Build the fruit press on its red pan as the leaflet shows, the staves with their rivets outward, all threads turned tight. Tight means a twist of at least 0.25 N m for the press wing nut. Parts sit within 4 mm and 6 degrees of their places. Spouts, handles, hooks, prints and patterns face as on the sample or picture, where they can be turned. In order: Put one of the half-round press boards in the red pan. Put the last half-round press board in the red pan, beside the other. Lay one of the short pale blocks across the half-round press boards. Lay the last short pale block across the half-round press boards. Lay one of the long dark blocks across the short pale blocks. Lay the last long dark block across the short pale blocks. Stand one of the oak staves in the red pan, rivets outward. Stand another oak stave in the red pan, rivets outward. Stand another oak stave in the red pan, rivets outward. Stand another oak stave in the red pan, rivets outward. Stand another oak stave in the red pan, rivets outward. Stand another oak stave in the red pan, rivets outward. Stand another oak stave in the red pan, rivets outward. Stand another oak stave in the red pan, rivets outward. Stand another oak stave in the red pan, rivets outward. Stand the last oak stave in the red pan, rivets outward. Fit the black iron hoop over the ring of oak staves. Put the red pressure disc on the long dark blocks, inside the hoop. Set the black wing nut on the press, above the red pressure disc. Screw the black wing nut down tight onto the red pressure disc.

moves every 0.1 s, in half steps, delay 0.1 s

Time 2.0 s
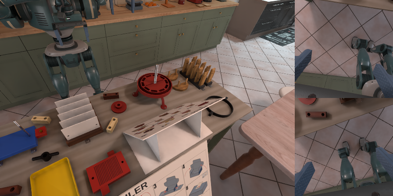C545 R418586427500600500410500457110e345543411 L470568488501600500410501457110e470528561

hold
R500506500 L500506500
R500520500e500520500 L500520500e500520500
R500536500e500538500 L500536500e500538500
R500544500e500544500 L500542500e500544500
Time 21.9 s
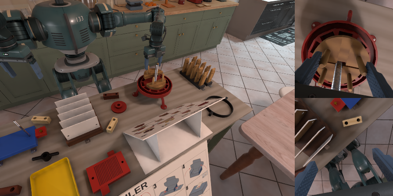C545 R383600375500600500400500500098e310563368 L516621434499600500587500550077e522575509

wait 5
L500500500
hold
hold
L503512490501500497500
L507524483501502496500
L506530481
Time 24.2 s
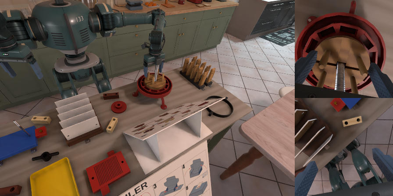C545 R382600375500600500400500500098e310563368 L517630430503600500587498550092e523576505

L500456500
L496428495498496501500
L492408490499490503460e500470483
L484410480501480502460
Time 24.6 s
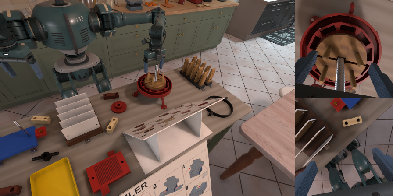C545 R383600375500600500400500500098e310563368 L517622430503600500586498551092e523574505

L476426470500470500460
L466458459500458500465
L460488449500446500500
L452520437501434502500
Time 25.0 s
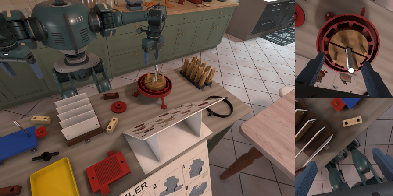C545 R382600375500600500400500500098e310563368 L512606424502600500573499568061e523568497

L444542427501424502500e497492422
L441558426500420500500e494496419
L442564427500420500500e490500421
L443566429500422500500
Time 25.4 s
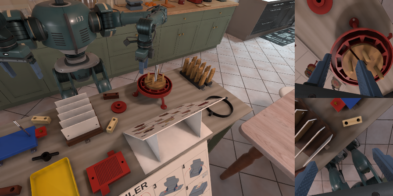C545 R383600375500600500400500500098e310563368 L500613410502600500530499595044e523566481

L445566431500424500500
L443566429500424500500
L443566431498424501500
L444566429498424501500e467522420
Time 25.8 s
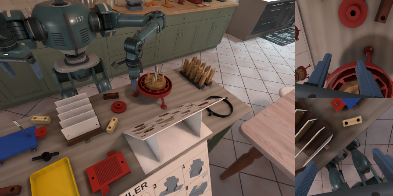C545 R383600375500600500400500500098e310563368 L488627395501600501475499597044e519569463

L444566429500424500500e461522421
L444564429500424500500e455524423
L443564431500424500500
L449564435500428500500
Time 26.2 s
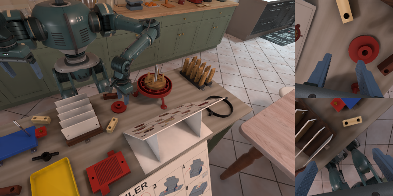C545 R383600375500600500400500500098e310563368 L475641380500600500427500569044e510574446

L454562442500436500500
L472552463499458498500
L485542482499480498500
L498524494498494501500
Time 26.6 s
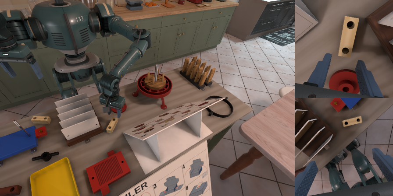C545 R382600375500600500400500500098e310563368 L466654369500600501405500532044e499582434

L500508500498498501500
hold
L500498500
L502502499
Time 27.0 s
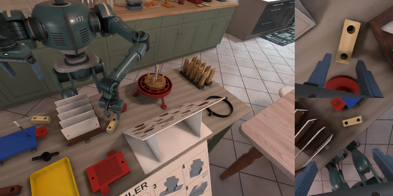C545 R383600375500600500400500500098e310563368 L465657368500600500404500528044e499584433

L501518497
L501534497
L501540497
L500536500e494514496
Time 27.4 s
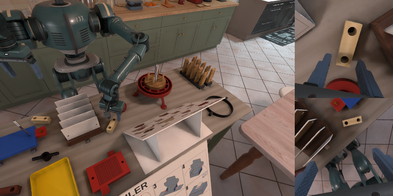C545 R382600375500600500400500500098e310563368 L465661368500600500404500528044e498586433

L500522500e494506494
hold
hold
L500502500500500500460
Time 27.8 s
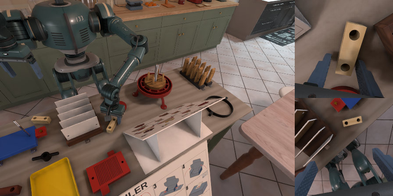C545 R383600375500600500400500500098e310563368 L465665367500600500404500529044e497588432

L500500500500500500460
L500500500500500500460
L500500500500500500466
hold
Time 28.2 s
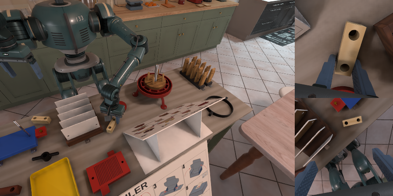C545 R382600375500600500400500500098e310563368 L465666367500600500404500529026e497588432

L500500500
L500496500
L501480502
L505458502
L519438510500502500500
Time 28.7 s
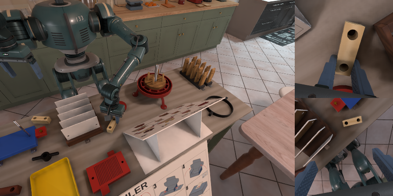C545 R383600375500600500400500500098e310563368 L465664368500600500404500529025e497587432

L537428521500504500500
Re500502500 L562436537501504502500e547460549
L581450547501506502500e552464560
Re500500500 L589460553500506500500
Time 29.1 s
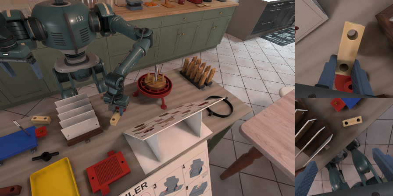C545 R382600375500600500400500500098e310563368 L473651372500600500405500531025e504579439

L590464555500506500500
L590462555500506500500
L593466556502508499500
L592464554502508499500
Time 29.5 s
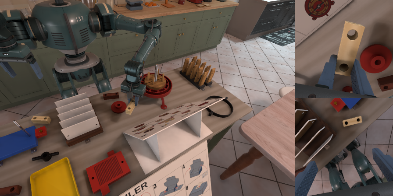C545 R382600375500600500400500500098e310563368 L492643383500600499406500535025e515574454

L590464555500506500500
L589464553500506500500
L590466555500506500500
L593468556500506500500e513490559
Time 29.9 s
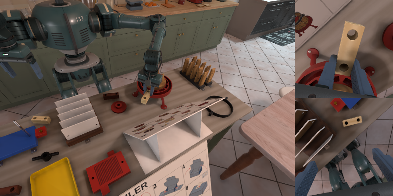C545 R383600375500600500400500500098e310563368 L512635394500600500408500540025e521573469

L592472554500506500500e509492554
L593486556499508498500e508500546
L594502555499508498500e506504540
L595518557500506500500
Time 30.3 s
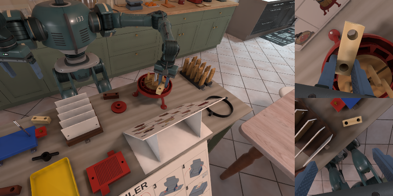C545 R382600375500600500400500500098e310563368 L531630405500600500410500544025e523572480

L590528555500506500500
L588540555499506498500
L584548550499506498500
L579562548501506497500
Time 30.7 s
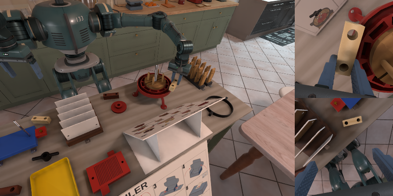C545 R383600375500600500400500500098e310563368 L551635416499600500413500549025e524575487

L568574541
L554582532499504498500e500526487
L540584524e501530478
L524570515e498524482
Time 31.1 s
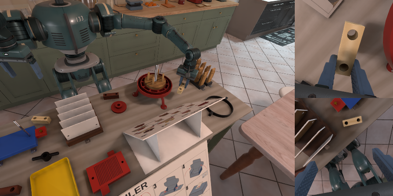C545 R383600375500600500400500500098e310563368 L566650425500600500414500552025e524581486

L508550505e498520488
L501524502
L498510501
hold
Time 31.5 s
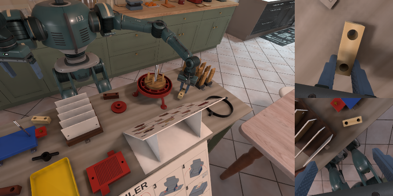C545 R383600375500600500400500500098e310563368 L569662427500600500415500552025e524585483

hold
L499506498
L499514498
L500518500
L500514500
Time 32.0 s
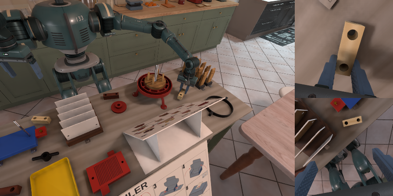C545 R382600375500600500400500500098e310563368 L569663426500600500415500552025e524586483

L500512500
L500512500
hold
hold
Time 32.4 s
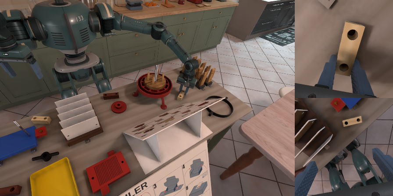C545 R382600375500600500400500500098e310563368 L569666426500600500415500552025e524587482

hold
L500502500
L500500500500502500520
hold
hold
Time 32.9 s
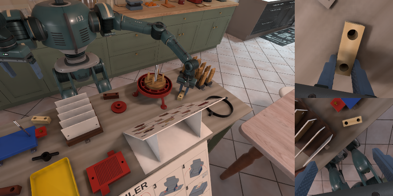C545 R382600375500600500400500500098e310563368 L569666426500600500415500552031e524587482

hold
L500496500
L500480500
L500462500
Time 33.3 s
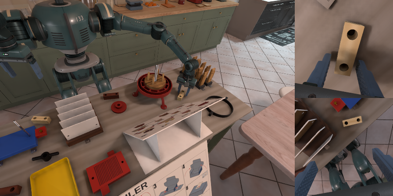C545 R383600375500600500400500500098e310563368 L569666426500600500415500553045e524587482

L500454500
L500460500
L500476500
L500490500
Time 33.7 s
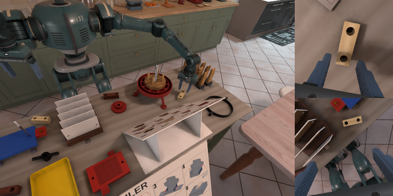C545 R382600375500600500400500500098e310563368 L569657426500600500415500553045e524584484

hold
hold
L499500498500512500540
L497500497500528500540
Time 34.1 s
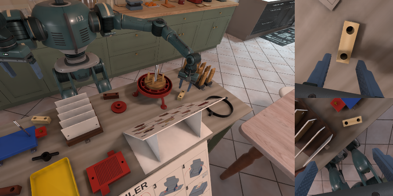C545 R383600375500600500400500500098e310563368 L569656426500600500415500553045e524583485

L494500494500550500540
L491498493500568500540
L491498493500578500533e501496497
L489496493500584500500e501490497
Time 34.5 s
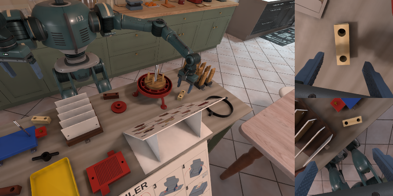C545 R383600375500600500400500500098e310563368 L568656425500600500437500578074e524584485

L488496491500586500500
L490496491500586500500
L491500493500586500500
L490498491498582501500
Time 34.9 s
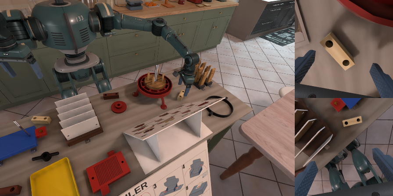C545 R382600375500600500400500500098e310563368 L566655424500600500495500600098e524583484

L491498493498572501500
L494500496500556500500
L497508497500536500500
L497516499500520500500
